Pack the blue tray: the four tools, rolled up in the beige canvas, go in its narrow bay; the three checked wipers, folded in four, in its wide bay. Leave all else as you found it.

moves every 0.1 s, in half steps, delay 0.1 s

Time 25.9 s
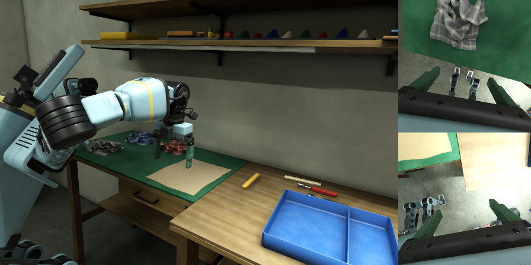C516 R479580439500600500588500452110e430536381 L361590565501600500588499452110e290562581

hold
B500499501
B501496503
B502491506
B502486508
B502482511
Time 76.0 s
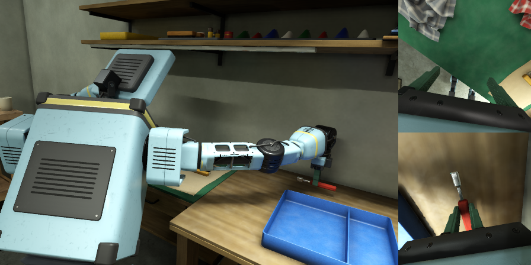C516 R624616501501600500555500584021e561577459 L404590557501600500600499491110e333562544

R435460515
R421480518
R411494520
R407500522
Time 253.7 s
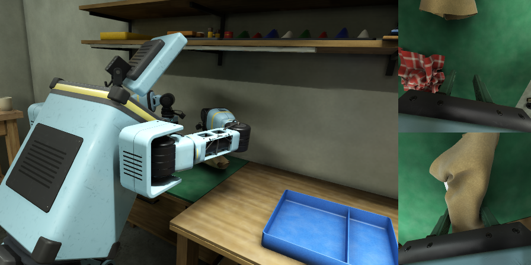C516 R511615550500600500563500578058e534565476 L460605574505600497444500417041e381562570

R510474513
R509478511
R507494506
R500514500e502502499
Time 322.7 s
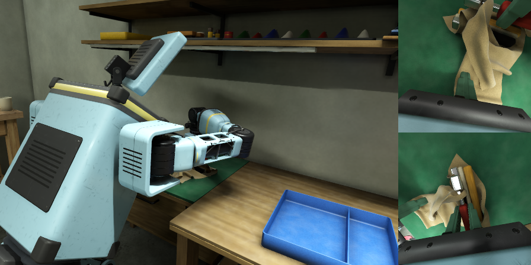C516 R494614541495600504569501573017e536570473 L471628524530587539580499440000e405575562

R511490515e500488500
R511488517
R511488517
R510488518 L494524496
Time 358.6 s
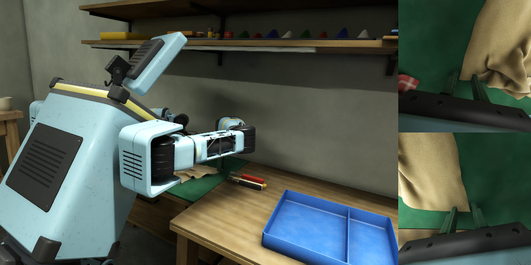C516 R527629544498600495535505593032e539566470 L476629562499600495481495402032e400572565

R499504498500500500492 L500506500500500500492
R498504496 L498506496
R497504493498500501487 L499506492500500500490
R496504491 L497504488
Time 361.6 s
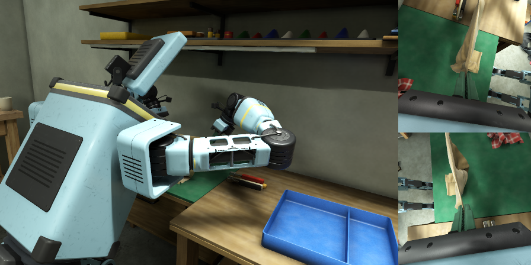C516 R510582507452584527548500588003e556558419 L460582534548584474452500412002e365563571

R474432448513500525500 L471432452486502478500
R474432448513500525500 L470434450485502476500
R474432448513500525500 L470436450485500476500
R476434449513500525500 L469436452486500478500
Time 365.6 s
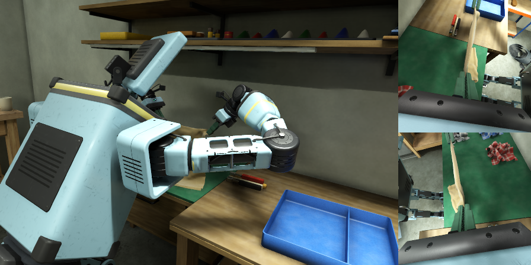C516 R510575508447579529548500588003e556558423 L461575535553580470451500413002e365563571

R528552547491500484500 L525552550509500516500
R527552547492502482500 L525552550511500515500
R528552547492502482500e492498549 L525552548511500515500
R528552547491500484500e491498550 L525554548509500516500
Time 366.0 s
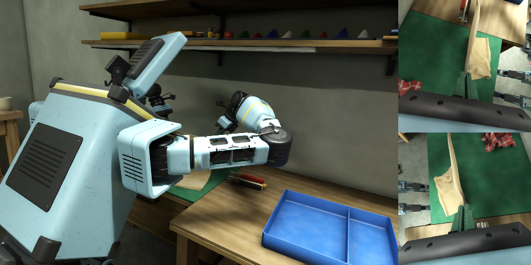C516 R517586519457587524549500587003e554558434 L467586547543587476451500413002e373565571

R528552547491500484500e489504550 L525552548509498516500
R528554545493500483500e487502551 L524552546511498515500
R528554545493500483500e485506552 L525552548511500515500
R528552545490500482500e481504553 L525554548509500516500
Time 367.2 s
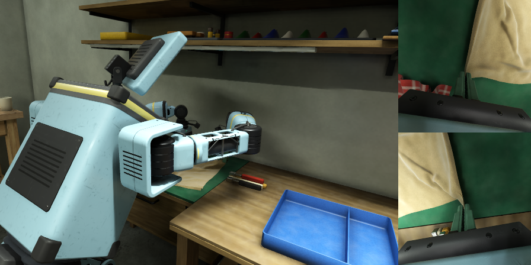C516 R533621548489599506548500588003e540566469 L483622577510599493451499413002e403570563

R514526518497502493500 L511526521505498507500
R510520513497502493500 L506520515504500505500
R505510507 L503510507
hold
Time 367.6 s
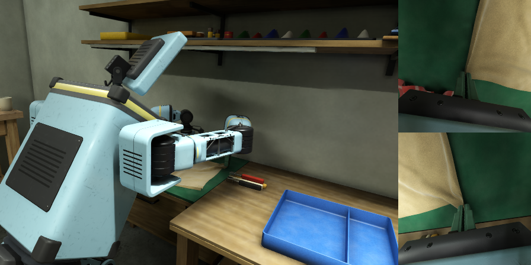C516 R536627552493600503549500587003e536568473 L485627581506600496451500413002e408572561

R502500499502500499500
hold
hold
R500498504500500500510
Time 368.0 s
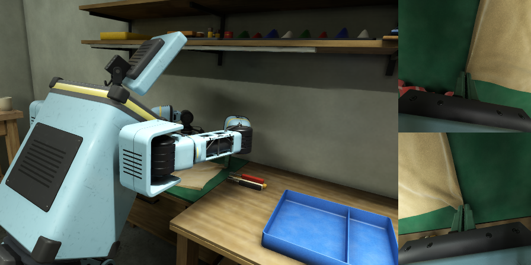C516 R536627552494600504549500587003e536568473 L485627581506600497451500413002e408572561

R499498507500500500518 L498500501
R502498510
R506498515
R510492518
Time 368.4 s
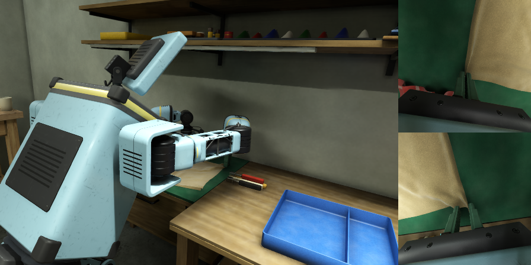C516 R537627554494600504549500587021e534568476 L485627581506600497451500413002e407572561

R508488518
R505492511
R502498504
hold
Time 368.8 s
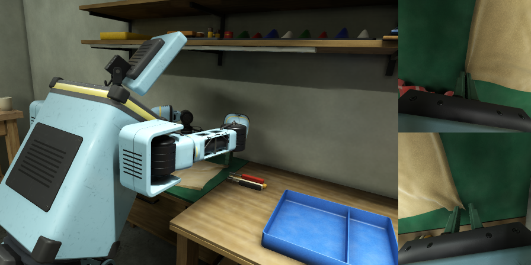C516 R538625557494600504549500587021e531567478 L485627581506600497451500413002e407572561

hold
R500484500500500500503
R503466497500500500511
R509452485e514468487
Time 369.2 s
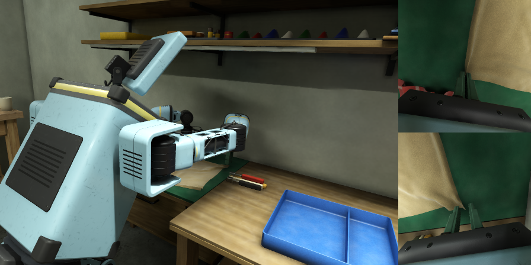C516 R538623557494600504549500587027e532566478 L485627581506600497451500413002e407572561

R514450470499500498507
R518464449
R521484431497500499507
R524496423497500497500
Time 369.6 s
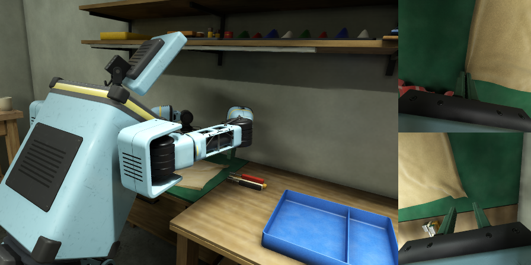C516 R541614549495600504549499587045e541560467 L485627581506600497451500413002e407572561

R524498423497500497507
R524500423e539490427
R523500421497500499506e534490427
R522500423497500497500
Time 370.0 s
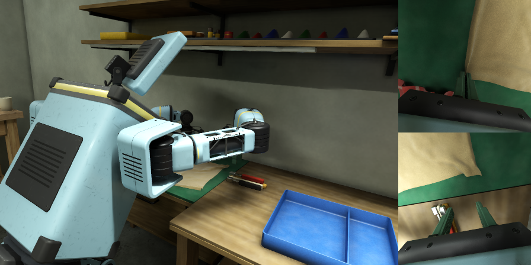C516 R547614531497600502549500587059e550559451 L485627581506600497451500413002e407571561

R522500428497500497505
R517500438
R515504444497498499500
R514514455
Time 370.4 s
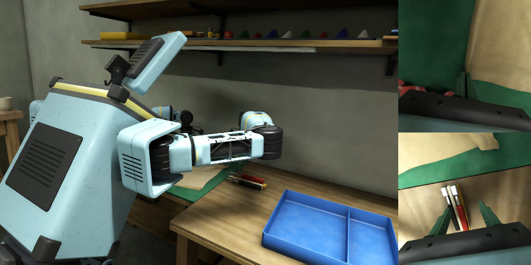C516 R551614516499600501549500587064e554559437 L485627581506600497451500413002e407571561

R510520467
R506520478
R503518486
R501510493
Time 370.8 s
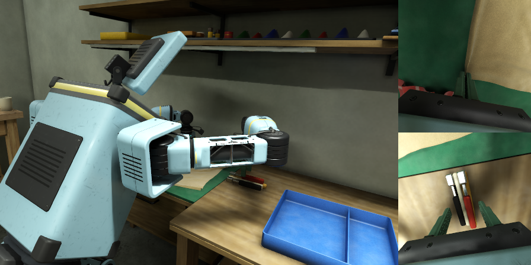C516 R553618509500600500548500588064e555561432 L485627581506600497451500413002e407571561

hold
R500500500
hold
R501502502
R501514502
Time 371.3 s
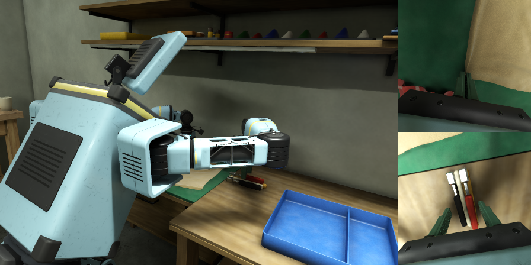C516 R553619509500600500548500588064e555562432 L485627581506600497451500413002e407571561

R500528500
R500536500
R500536500
R500528500e500502500
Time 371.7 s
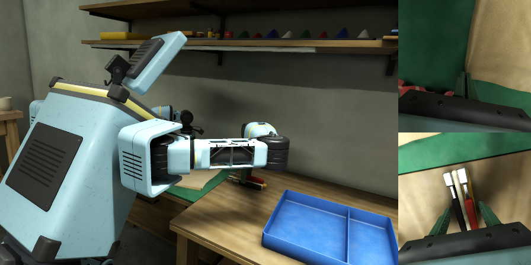C516 R553626509500600500548501588064e555565432 L485627581506600497451500413002e407571561

R500520500
R500510500
hold
hold
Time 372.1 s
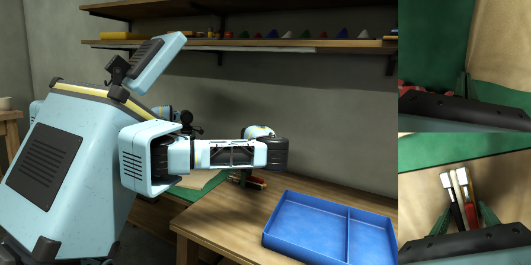C516 R553629509500600500548500588064e555565432 L485627581506600497451500413002e407571561

R500500500499500498460
R500500500499500498460
R500500500500500500460
R500500500500500500460
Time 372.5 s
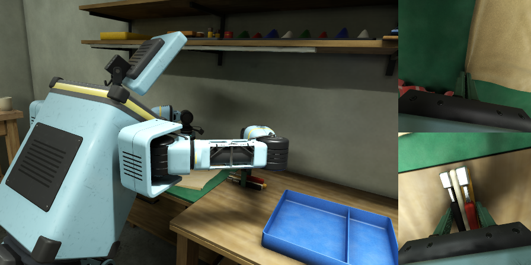C516 R553629509500600499548500588051e555565432 L485627581506600497451500413002e407571561

R500500500500500500460
R500500500500500500460
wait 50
R498482501
R493462505
R478452514
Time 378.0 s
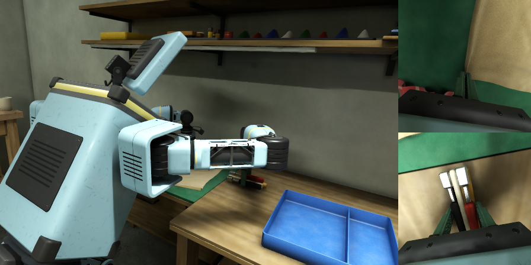C516 R553625509500600499548500588051e555563433 L485627581506600497451500413002e407572561

R460454523
R445470534
R436488538
R432498540e487494547
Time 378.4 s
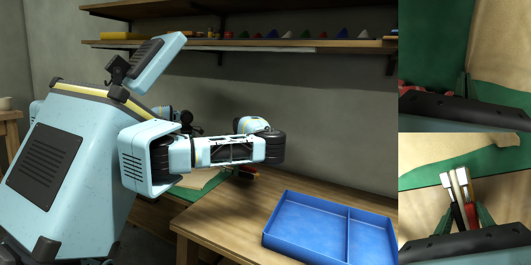C516 R541619516501600499548500588051e553561440 L485627581506600497451500413002e407571561

R432498540e484490550
R430498540e481494553
R432496540e480494550
R432498540
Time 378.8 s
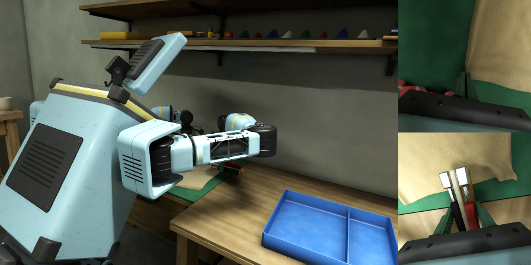C516 R526619525500600499548501588051e549560452 L485627581506600497451500413002e407572561

R433498541503500501500
R432500540
R432496540
R432498540e463492557
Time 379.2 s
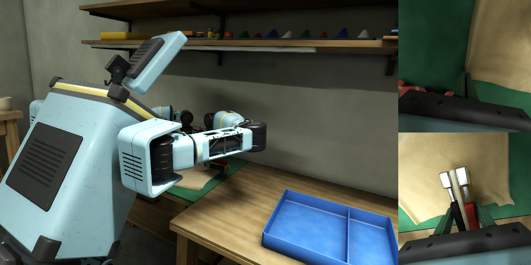C516 R511619534500600500548500588051e543560463 L485627581506600497451500413002e408571561

R432498540
R438504537
R448514531
R465526519
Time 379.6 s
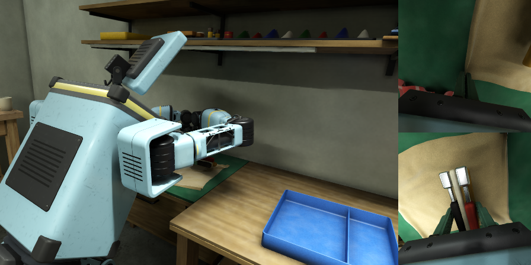C516 R497620542500600500548500588051e535561474 L485627581506600497451500413002e407571561

R481534510
R493532503
R498522501
R498512501
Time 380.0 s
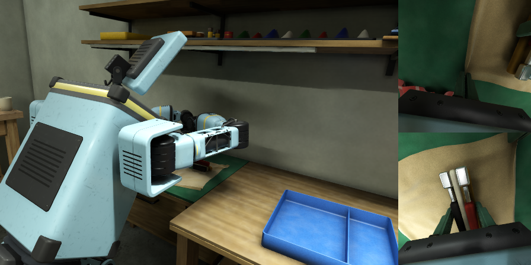C516 R495627543500600500548500588051e533565476 L485627581506600497451500413002e408571561

hold
hold
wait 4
R500502500
R500504500
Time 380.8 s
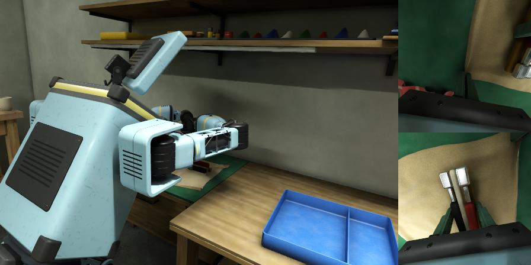C516 R495628543500600500548500588051e533565476 L485627581506600497451500413002e407571561

R499504498
R499504498
R499506498
R500508500
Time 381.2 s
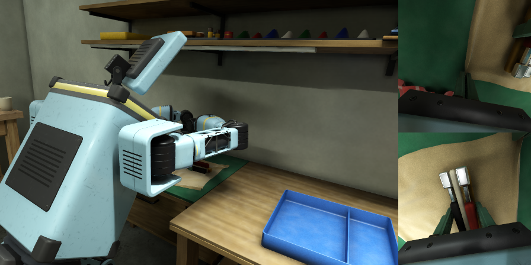C516 R494628543500600500548500588051e533565477 L485627581506600497451500413002e407571561

R500500500500500500500
hold
hold
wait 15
R500500500500500500514
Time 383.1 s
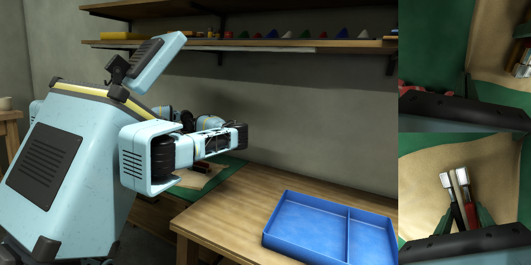C516 R494628543500600500548500588051e533565477 L485627581506600497451500413002e407571561

R500500500500500500510
hold
R500500500
hold
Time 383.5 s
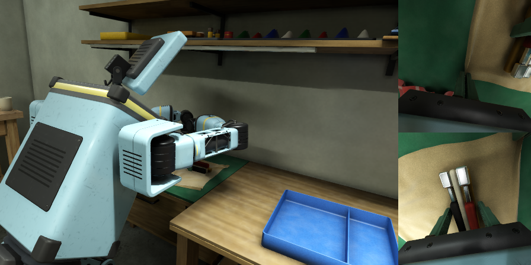C516 R494628543500600500548500588061e533565477 L485627581506600497451500413002e407571561

hold
R500484500
R500464500
R505444502500500500503
R512438503500500500495
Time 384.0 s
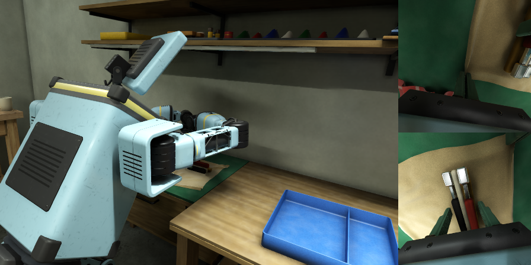C516 R495621543500600500548500588061e533562476 L485627581506600497451500413002e407571561

R539456510498498501500
R565480516496496502489
R578494519496494502500e506498493
R578500521498494501483e503500497
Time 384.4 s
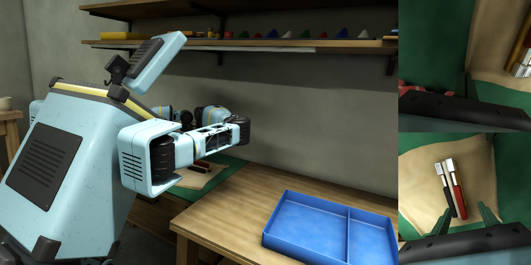C516 R507615546499600498546502589052e534560475 L485627581506600497451500413002e407572561

R578500521498496501500
R578500521498496501494
R575502518498494501500
R575504518498494501495
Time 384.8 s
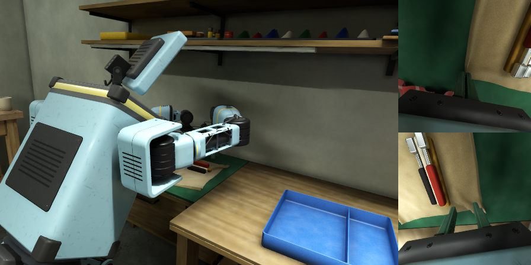C516 R525615551498600496542504591038e533561476 L485627581506600497451500413002e407571561

R565508516497496499500
R552516515499496498500
R534526509
R515534505
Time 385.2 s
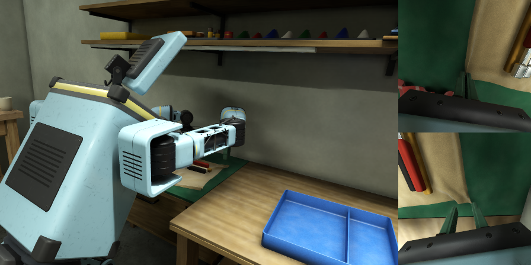C516 R536619554498600495539505592033e530564480 L485627581506600497451500413002e407571561

R504532500500500500500
R502522499e499504503
R500512500
hold
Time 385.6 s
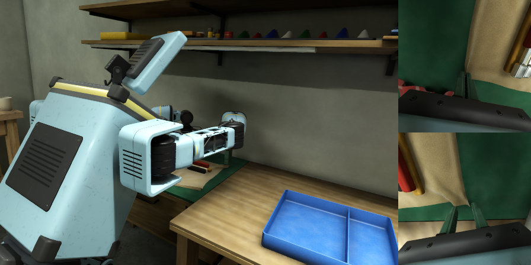C516 R537624554498600495539505592033e530565480 L485627581506600497451500413002e408571561

hold
hold
R501508502
R499518503
R498522501
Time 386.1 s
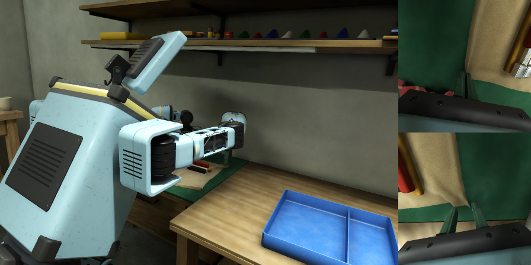C516 R537625554498600495539505592033e529567480 L485627581506600497451500413002e408571561

R498516501
R498508501
hold
hold
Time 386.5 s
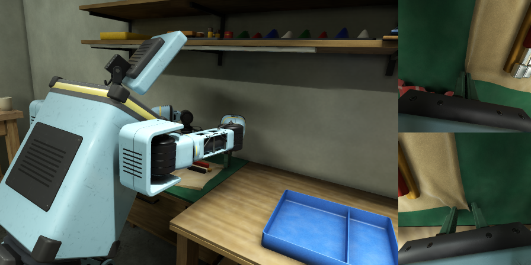C516 R536628554498600495539505592033e529568480 L485627581506600497451500413002e408571561

hold
R500502500
R500504500
R500504500
R500504500
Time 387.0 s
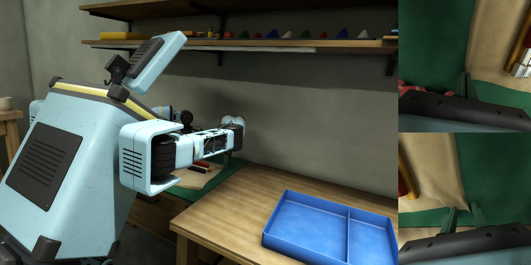C516 R536629554498600495539505592033e529568480 L485627581506600497451500413002e408571561

R500506500
R500506500
R499504498500500500492
R498504494
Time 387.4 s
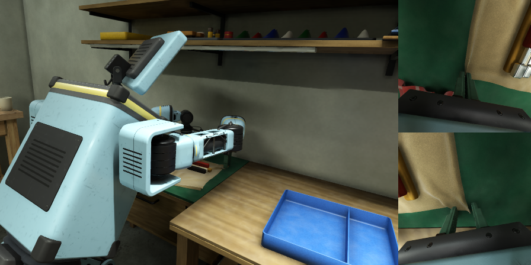C516 R536629554498600496539505592033e529568480 L485627581506600497451500413002e408571561

R496504491498498501484
R498504490
R498504490500500500493
R498504490
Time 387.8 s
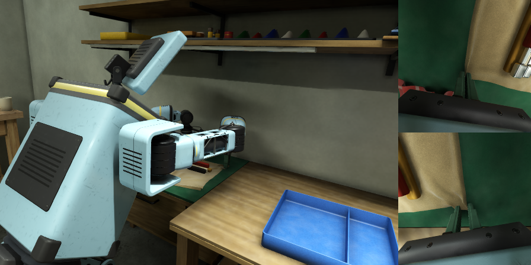C516 R536629553498600495539505592009e531568478 L485627581506600497451500413002e408571561

R499504492499500498495
R498504490499500498495
R497506493
R498506494498500501500
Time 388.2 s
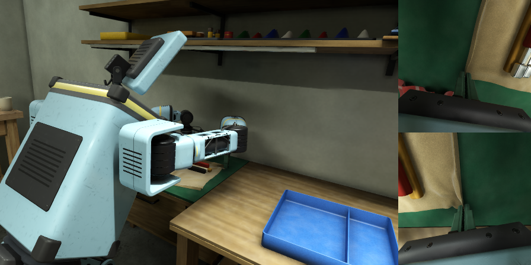C516 R535629551499600496539504592003e533568477 L485627581506600497451500413002e408571561

hold
hold
R498488494501506502500 L498488494501500502500
R496472491505512502500 L495476489502500504500
R495460489508514503500 L491468484502500504500
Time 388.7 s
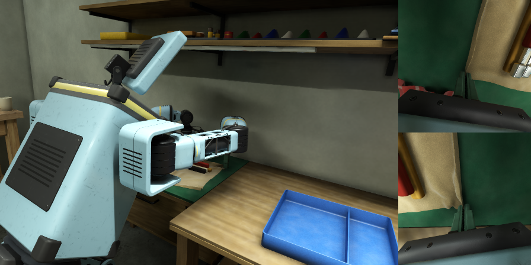C516 R535627551498600497542504591003e535567474 L484625580505600497451500413002e407570561

R492460486508514503500 L490468482503500503500
R489462483508508499500 L490468481505500502500
R488464481507502497500 L488468477506500500500
R488466477507500497500 L485468476507500497500
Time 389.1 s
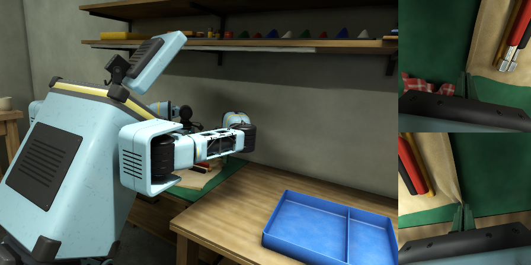C516 R533619547498600503548498587003e541563467 L482618576504600500451502413002e404566563

R487470475507500497500 L485470476507500495500
R485474474509500496500e522478460 L484474472508500494500
R481478471510500493500e521480463 L483478470510500493500
R480482469512500493500 L482482468512500493500e470482511
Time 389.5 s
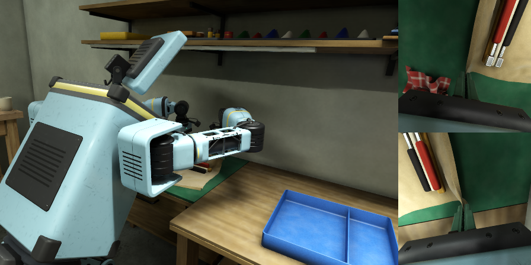C516 R529612542501599510548490587003e546559459 L479612570508599507452510413002e397563566

R482488467514500492500 L482488467515500494500e475486508
R482490467517500493500 L483490466514500492500e479490507
R482498467515500494500 L482498467514500492500e479496507
R482502468516500491500 L482502467516500491500e481496506
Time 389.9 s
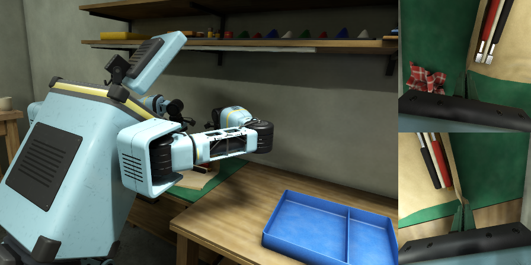C516 R525610534507597521548478585003e550558449 L475609562514597518453523415002e391561568

R482510468518500490500 L482510467518500490500e484500504
R482514468518500490500 L482514468518502490500e486502504
R483518470518500490500 L484518472518502490500
R485526474516498491500 L485526476518500490500
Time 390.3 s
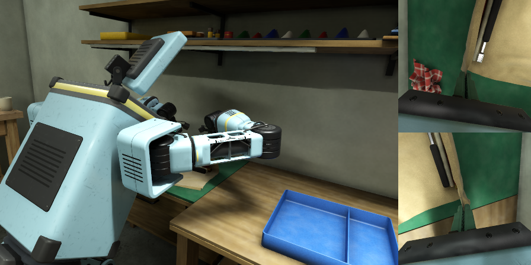C516 R521612527515593534545463581003e553560441 L471611555521593531455538419002e388561569

R489530479516498491500 L489530479518500490500
R491536484516500491500 L491534484516500491500
R493536490516500491500 L495534487514500492500
R497530493512500493500 L497532493513500495500
